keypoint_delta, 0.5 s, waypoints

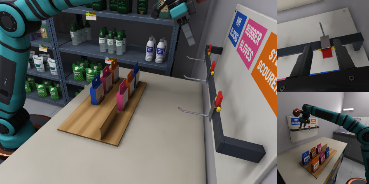R 194 156 583, 52 84 -16, 29 1 96, 40. Camera 481, 4 55 83, 100 -6 0

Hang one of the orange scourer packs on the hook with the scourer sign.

R490501505500501501500501501
